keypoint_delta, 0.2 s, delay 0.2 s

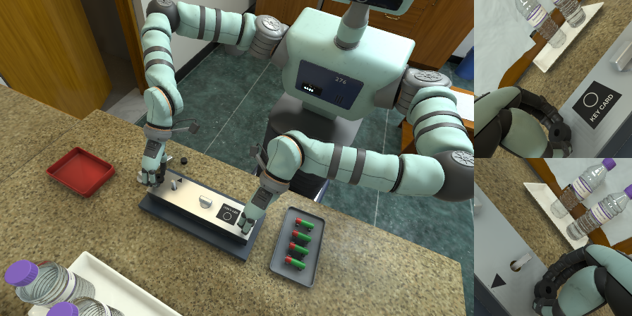R -162 565 364, 0 100 1, -36 1 -93, 20, tips 14 23 104, 20 57 105, 5 56 105. L 75 565 252, -1 100 1, 53 0 85, 21, tips 12 -23 104, 20 -57 105, 6 -57 105. Base. Camera 646, 6 79 61, 100 -8 0

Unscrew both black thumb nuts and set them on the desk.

R498500501473500485526499512t500500499i499500500m500501500 L499499500471501490530501507t500499500i500500499m500499500 B500500500
